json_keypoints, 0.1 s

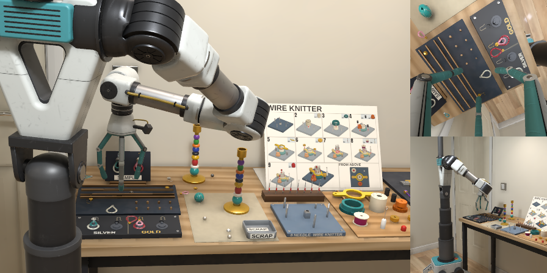R 393 -43 99, 0 0 -100, -72 69 0, 92, tips 0 -51 200, 45 26 200, -46 27 200. Base. Camera -911 -409 720, 94 9 -33, 12 -99 7
{"arm": {"points": [393.6, -43.4, 219.3, 433.7, -82.0, 99.2, 353.3, -4.4, 99.4], "thumb": [0.0, -51.0, 199.9], "index": [45.5, 26.1, 199.8], "middle": [-46.3, 26.7, 199.8]}, "base": [0.0, 0.0, 0.000]}

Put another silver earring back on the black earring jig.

{"arm": {"points": [414.3, -52.1, 219.3, 443.2, -87.1, 99.1, 384.9, -16.5, 99.4], "thumb": [0.0, -39.0, 199.9], "index": [35.5, 20.1, 199.8], "middle": [-36.3, 20.7, 199.8]}, "base": [0.2, 0.1, 0.000]}
